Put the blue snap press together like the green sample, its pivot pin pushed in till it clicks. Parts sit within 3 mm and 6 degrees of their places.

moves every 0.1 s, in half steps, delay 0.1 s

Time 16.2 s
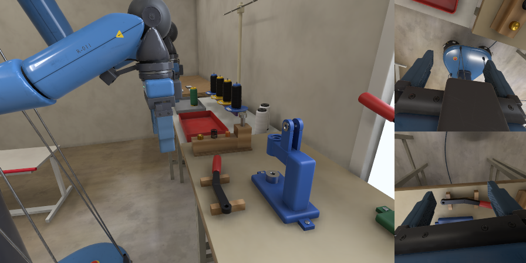C521 R480546359500600500470500595094e408513336 L475546456500600500531500405094e399508442

hold
B502499499
B507496495
B514491490
B520487486
B525484483
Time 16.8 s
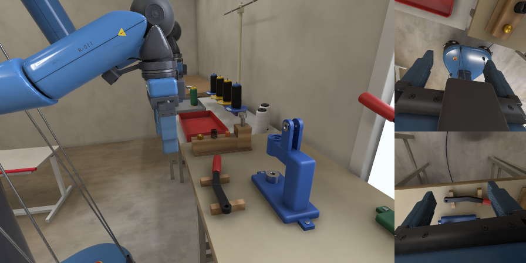C521 R484546356501600500472500596094e411513335 L480546453501600500529500404094e403508441

B529481479
B532479477
B534478476
B534479476
B532480477
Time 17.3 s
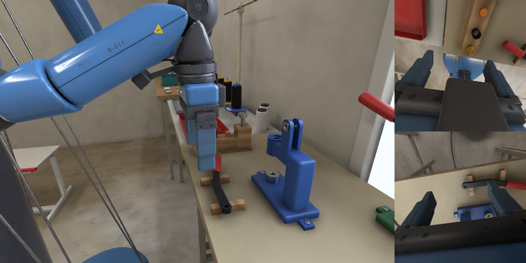C521 R502546340500600500480500598094e426513326 L506546437500600500521500402094e426508433

B529481479
B525483482
B520487486
B514491490
B508495494
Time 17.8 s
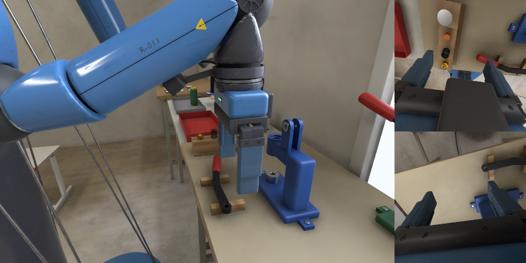C521 R515547326500600500486500599094e438513317 L526546423500600500514500401094e447508423

hold
hold
hold
hold
hold
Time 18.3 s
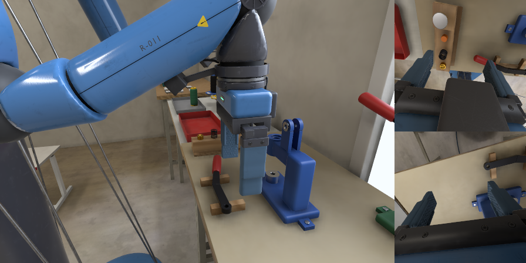C521 R515546325500600500487500599094e440513316 L527546422500600500513500401094e450508422

hold
R502502510501498498500 L496502503499502497500
R501504525501496498460 L492504507496506494460
R501506547502492496460 L484508514494512490460
R506510570504490493460 L479512521491516487460
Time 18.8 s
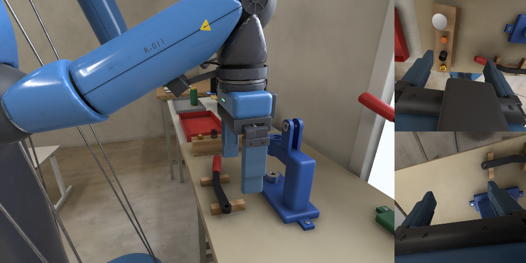C521 R516547329501600501485500599094e440513316 L526547423503600498510498401094e448509422

R507516589505488489500 L472518524489520481500
R509518598505484489500 L471522528488524479460
R511518604506484487460 L468522529487526478467
R511518608506484487462 L468520529487524478500
R509518607508482488500 L466520528487524478500
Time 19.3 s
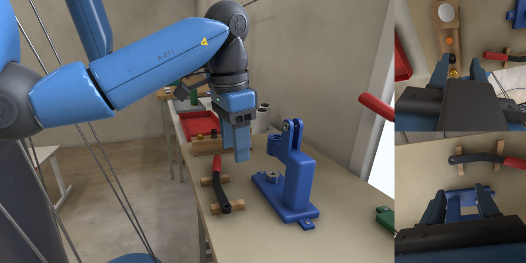C521 R518552354511599505472498596045e441513318 L518552430519597484487487402036e432512424

R510518606508482488500 L466520528487526478500
R510518606508484488500 L467520526487526476500
R510518606505484489500 L467518526489524477500
R512518606505484489500 L466518528488524479500
R511518608506484487500 L466520528487526478500
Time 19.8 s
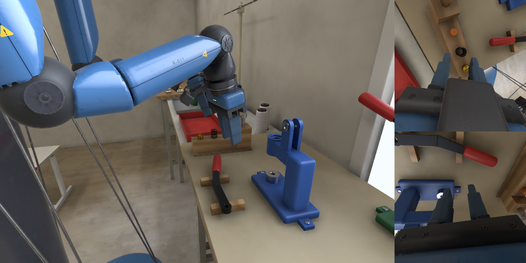C521 R521557383519597512457498590029e448512325 L509557438534588466461481410036e419513421

R509518607508484488500 L466520528487526478500
R509516607508482488500 L466518528488524479500
R510516606506482487500 L471516523489522481500
R510516606506484487500 L475512519490518484500
R510516606505484489500 L482508513495512488500
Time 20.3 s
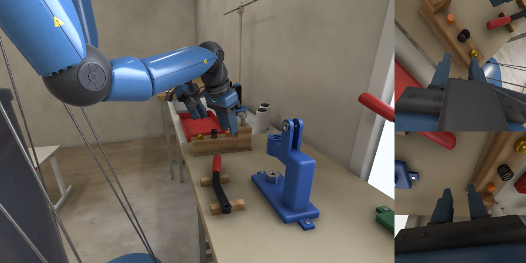C521 R524562413527594521443498582029e455508338 L500562445541575448438481424036e418513420

R510516601505484489500 L487506507496508494500
R508518578506488492500
R506520550505492494500 L497500501
R504518524
R501514507501498498500
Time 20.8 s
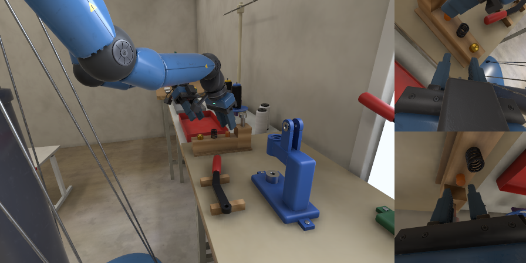C521 R526568434532591528434500575029e461501353 L498563447541572444434482428036e420513421

R501508498
hold
hold
hold
R500504500
R500512500
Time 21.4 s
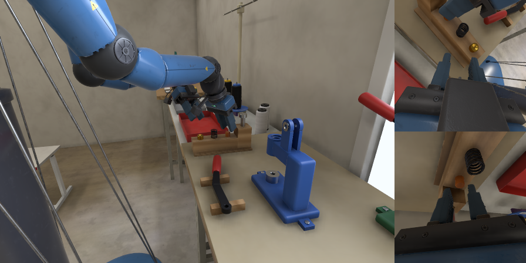C521 R526569434532591528434500575029e462500354 L498563446541572444434482428036e419513421

R498518499
R497522501
R499520502
R499514502
hold
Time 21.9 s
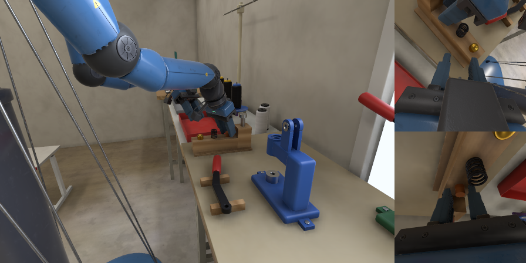C521 R525574434532591528434500575029e462499355 L498563446541572444434482428036e419513421

hold
R501500498500500500471
hold
R500500500
hold
hold
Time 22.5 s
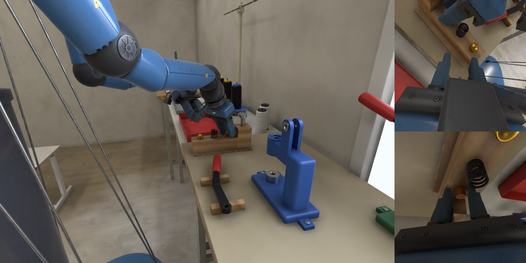C521 R526575434532591528434500575024e463499355 L498563446541572444434482428036e419513421

hold
R498498499 L500500500501502498500
R498486499 L502502496499504497500
R500470500 L503502490496506494500
R501448498 L502504483493514487500
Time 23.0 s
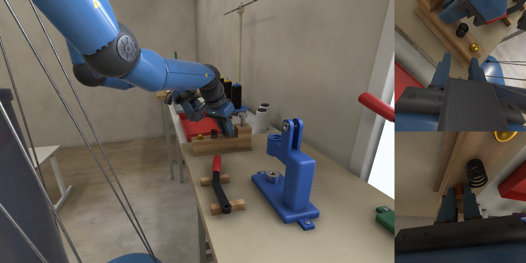C521 R525574434532591528434500575015e462499355 L498564446541571443432482429036e420513421

R501432494498498499500 L501508476489520481500
R498440477492490494500 L503510472488522479500
R495460457487484487500 L501510471488524479500
R494476441481480484500 L501510471488524479500
R493482434478476480500 L502510470488524479500
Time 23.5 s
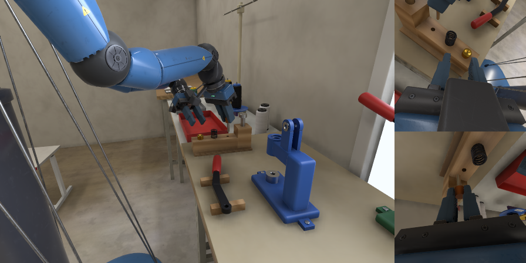C521 R525560429534590526429507570015e458503349 L499566440540558430418488443036e422513424

R494484432478474480500 L499510470487524480500
R494486430477476479500 L499508475489522481500
R496484427477476479500 L500506482492514485500
R497482425478476480500 L501504489496508491500
R499480421478476482500 L498500495497504496500
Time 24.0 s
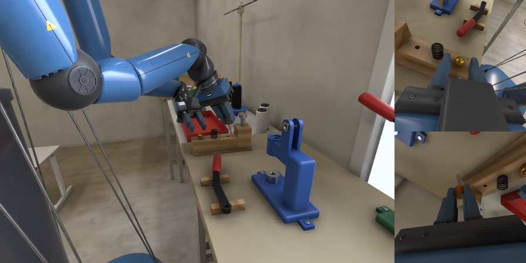C521 R523555410546587517419534548015e449510336 L499568433534544417408499462036e427513428

R499480417478476482500
R502480414478476480500
R504480411478476480500
R505478409478476480500
R505476409478476480500
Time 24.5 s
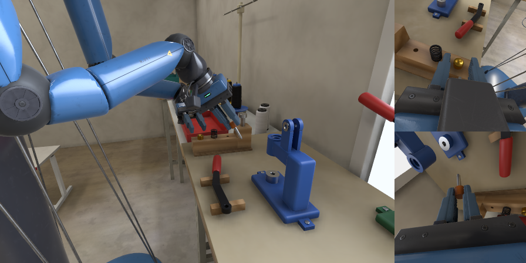C521 R523549387557581512419555519015e438513320 L499568432534542416407501463036e427513429

R504476406477476479500
R503476408477476479500
R505476409478476480500
R505476409478476480500
R505476409479474479500
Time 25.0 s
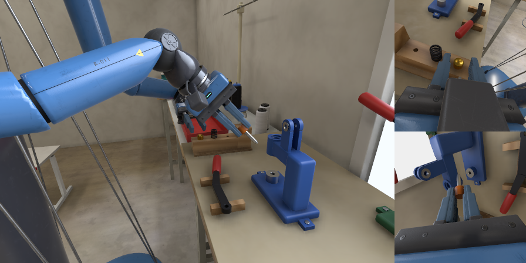C521 R524543362569572511429570488015e423512305 L499569432534542416407500463036e427513429

R504476411478476480500
R502478419480480481500 L500500500
R503482432483482485500
R502486452487486489500
R501492471493492492500
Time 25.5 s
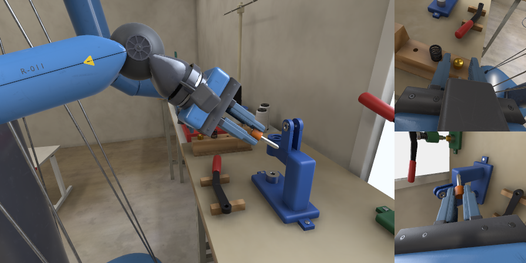C521 R525537339577562515447576461015e404508305 L499569432534542416407500463036e427513429

R502496487496498496500
hold
hold
hold
L502504496
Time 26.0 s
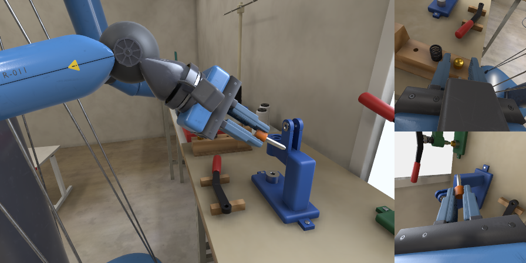C521 R526536335579559515451576457015e402507307 L499569432534542416407500463036e427513429

L504510491500502500500
L505516485
L506518483502500501500
L505516485
L504512491
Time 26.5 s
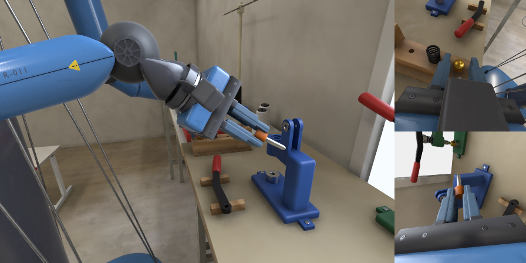C521 R526536335579559515451576457015e402507307 L500572429533543416407500464036e428513429

L503506495
L501500498
L500500500500500500464
hold
hold
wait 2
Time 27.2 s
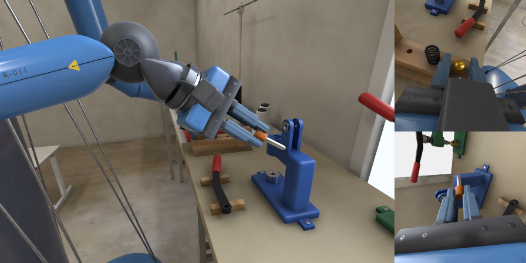C521 R526536335579559515451576457015e402507307 L501573428533543416407500464036e428513429

hold
hold
hold
L500498500
L500490500
L501478498
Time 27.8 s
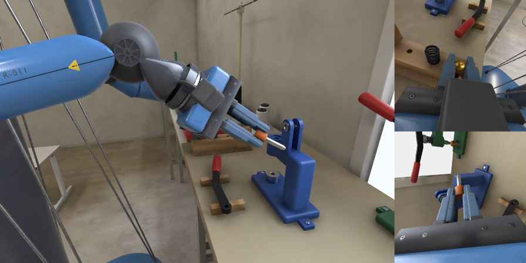C521 R526536335579559515451576457015e402507307 L501573428533543416407500464021e428513429

L505466489500496500500
L512458475500492500500
L530464448504486497500
L546474425506478496500
L553480412504476496500
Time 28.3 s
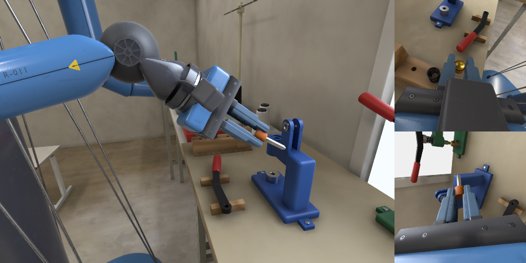C521 R526536335579559515451576457015e402507307 L506565420539545420410502457021e422513423

L555484411504476497500
L559492418504482497500
R500500500 L563500422501488498500
L570508427498498499500
L575514430496506500500
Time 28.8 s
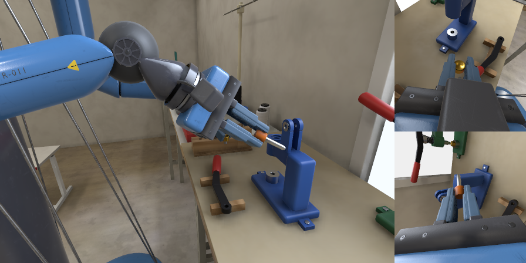C521 R525536335579559515451576457015e402507307 L522562396552546428418505443021e415513420

L579522435495512502500
L578526438495516502500
L570526445495516502500
L556524450496512503500
L539518457499508502500
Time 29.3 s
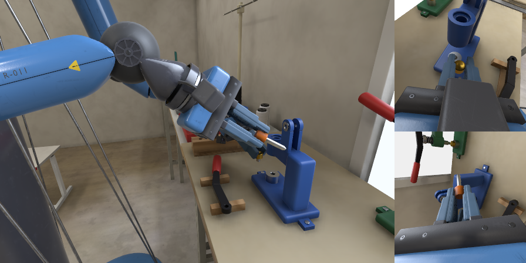C521 R526536335579560515451576457015e402507307 L541568379542542420412501453021e441511423

L526514466
L514510476
L508506484500500500500
L504502491
hold
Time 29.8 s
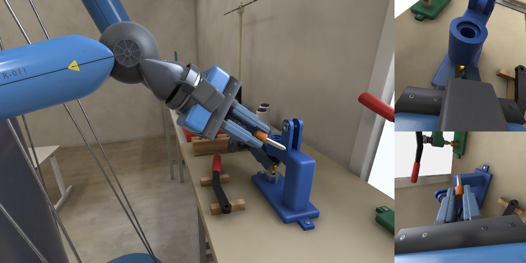C521 R525536335579559515451576457015e402507307 L547572371540543419410500456021e454507421

hold
hold
L499500502
L501502503
L501502503
L499504502
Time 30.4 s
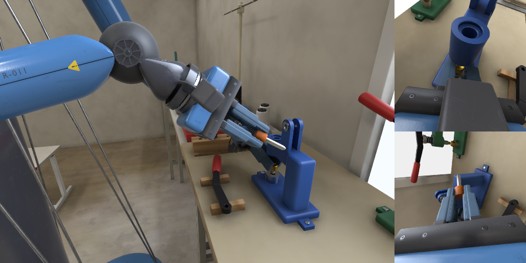C521 R525536335579559515451576457015e402507307 L547572372540542419410500456021e455507421

L500510500
L500514500500498500500
L500512500
L500508500
hold
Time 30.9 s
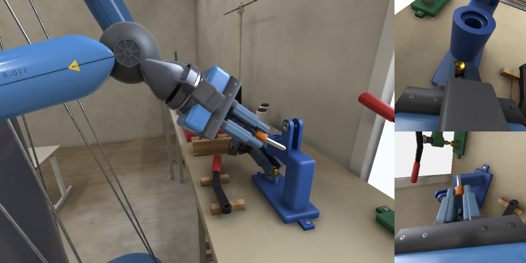C521 R526536335579559515451576457015e402507307 L547575372541542419411500455021e456506421

L500502500
hold
hold
L498500499500500500516
hold
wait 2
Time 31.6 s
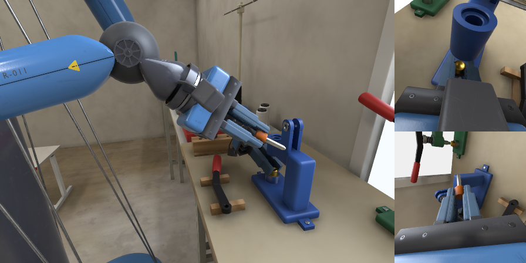C521 R526536335579559515451576457015e402507307 L547575372541542419411500455021e457506421

hold
hold
L499498502
L495494511
L489488521
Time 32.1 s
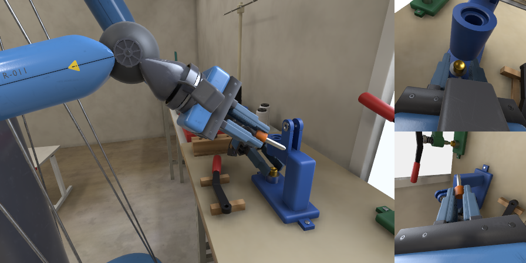C521 R526536335579559515451576457015e402507307 L547575372541543419411500455037e457506421

L482480536504498502500
L476476548506494505500
L472478553512490512500
L470480552518484518500
L470480552522480520500
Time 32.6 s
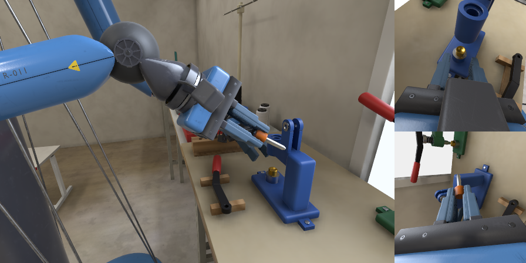C521 R526536335579559515451576457015e402507307 L541570384542551425414497450037e444510423

L470480552521480521500
L469484554521480521500
L467486557521480521500
L465488561521482521500
L463492564522482522500
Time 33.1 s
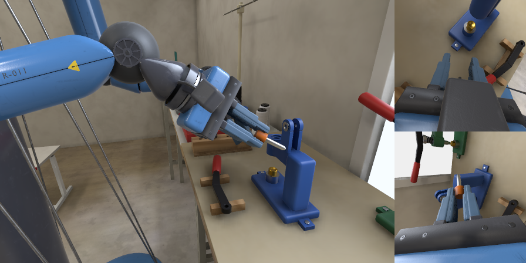C521 R526536335579559515451576457015e402507307 L532565399542573446426493433037e429513423

L461494565522480522500
L457494568522480522500
L457496568522482522500
L457496568522482522500
L459496569523480521500
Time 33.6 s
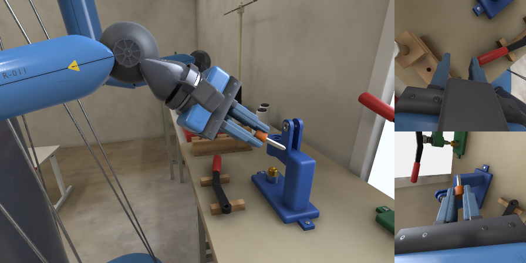C521 R525536335579559515451576457015e402507307 L521563418533589470440495420037e423513422

L460496567522482520500
L468502551516486517500
L480510532510490512500
L490516515506496505500
L497516505
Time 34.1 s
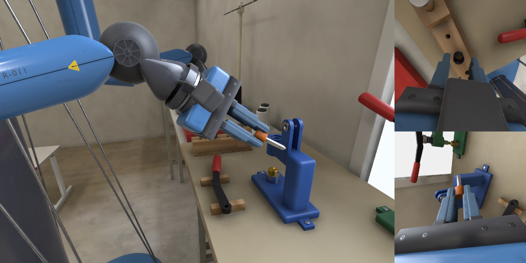C521 R525536335579559515451576457015e402507307 L512564431523596487452500412037e421513422

L500510500
hold
hold
hold
L500506500
L500514500
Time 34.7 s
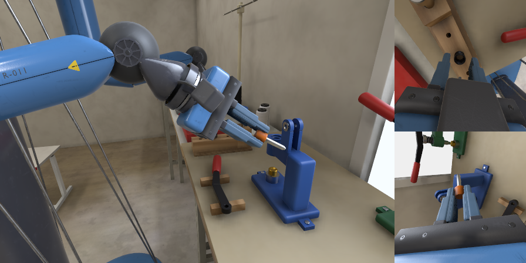C521 R526536335579559515451576457015e402507307 L512566432523597488452500412037e421513422

L500522500
L500528500499500502500
L500526500
L500518500
L498508499
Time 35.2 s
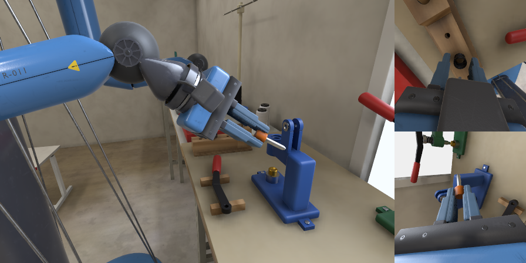C521 R526536335579559515451576457015e402507307 L512572432522597487452499412037e421513422

L498502499
hold
L500500500500500500464
hold
hold
L500498500
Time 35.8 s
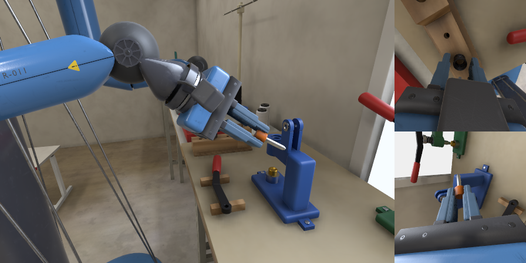C521 R526536335579559515451576457015e402507307 L512573431522597487452500412036e421513422

hold
hold
L500498500
L500490500
L500480500
L504468493
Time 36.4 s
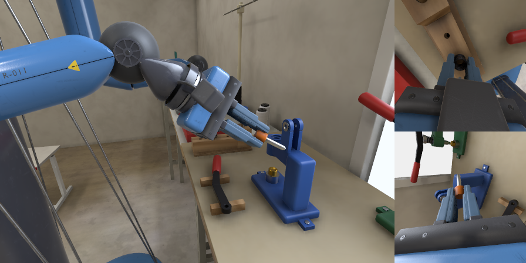C521 R526536335579559515451576457015e402507307 L512572431522597487452500412023e421513422

L512456481
L526456457
L541460436
L549462424
L551464420
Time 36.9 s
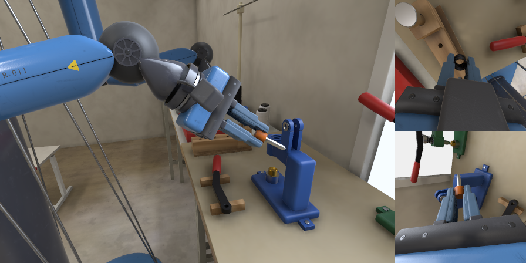C521 R525536335579559515451576457015e402507307 L518562423522597488452500412023e425513422

L552464418
L552464418
L550464418
L550464418
L550468418
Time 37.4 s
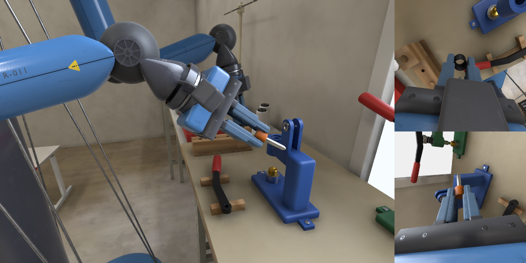C521 R526536335579559515451576457015e402507307 L532552400522597488452500412023e441511419

L548476417
L544482417
L538488423
L528498444
L516504468
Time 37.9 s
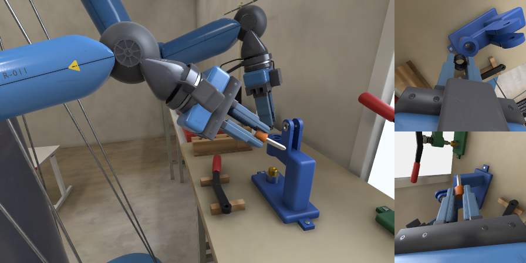C521 R526536335579560515451576457015e402507307 L544546378522597488452500412023e457505410

L504508487
L501508498
hold
hold
hold
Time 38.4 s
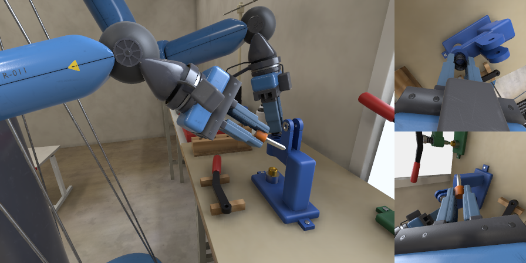C521 R525536335579559515451576457015e402507307 L546548373522597487452499412023e459503408

L500504500501500498500
L500508500
L500508500
L500506500
hold
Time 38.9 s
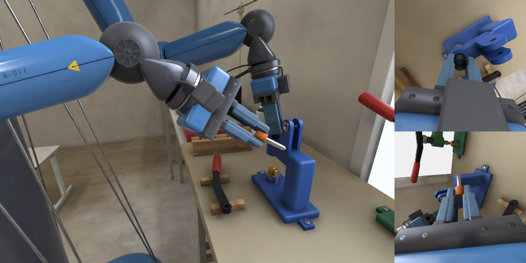C521 R526536335579559515451576457015e402507307 L546549373523597488452500412023e458504408

hold
hold
L499500502500500500515
hold
L500500500
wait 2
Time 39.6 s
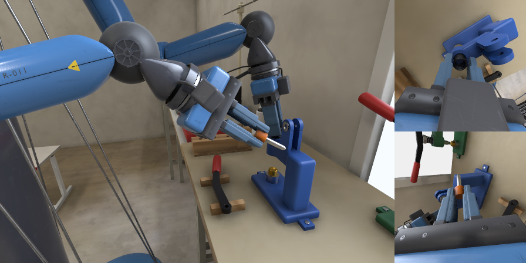C521 R526536335579559515451576457015e402507307 L546550373523597488452500412037e458504408

hold
L498492499
L498478499
L497470510500500500504
L497468528499500497500
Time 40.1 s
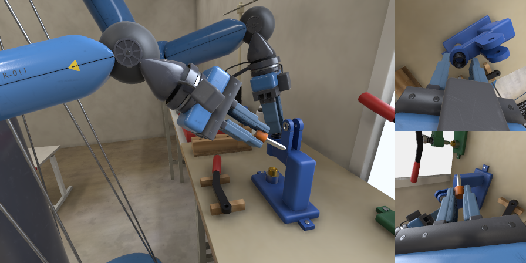C521 R526536335579559515451576457015e402507307 L546547374523597488452500412038e458504408

L494480553497500496500
L490498578498500495500
L489508595496500494500
L487512598496500494500
L488512597496500494500
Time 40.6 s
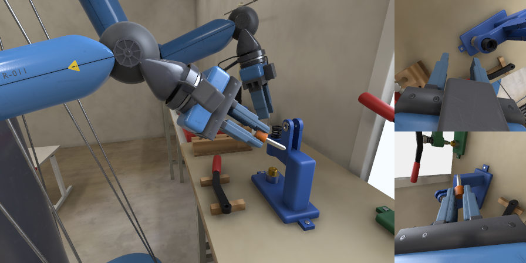C521 R526536335579559515451576457015e402507307 L544545393527595485452500412042e453507415

L488512597496500494500
L489512598497500492500
L489514598497500492500
L489514595496498494500
L487512594496498494500
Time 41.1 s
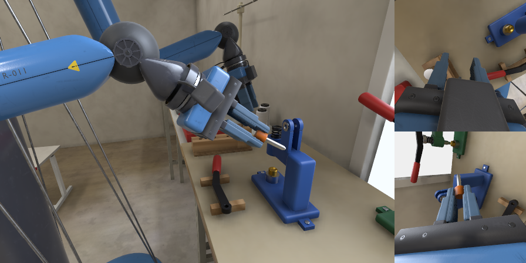C521 R526536335579559515451576457015e402507307 L541548419534592481452500412042e444510423

L489514580498500495500
L493518555500500496500
L496518530
L499516511
L502510501500500500500
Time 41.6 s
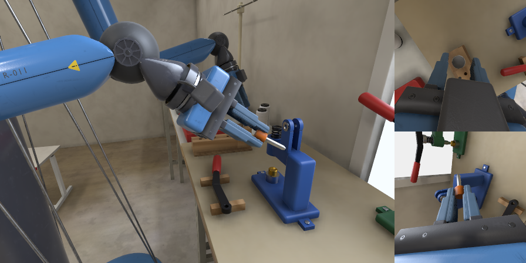C521 R525536335579559515451576457015e402507307 L539553435537591480452500412042e440511427

L500504500
hold
L498500499
hold
hold
L500506500
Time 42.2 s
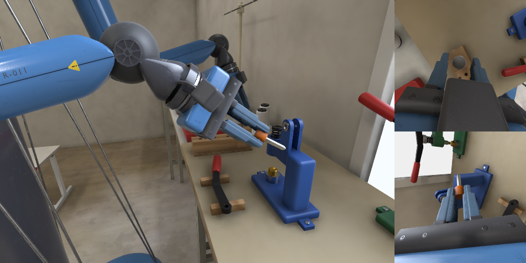C521 R526536335579559515451576457015e402507307 L539554435537591480452500412042e440511427

L500514500
L500522500
L500528500
L500526500
L500516500
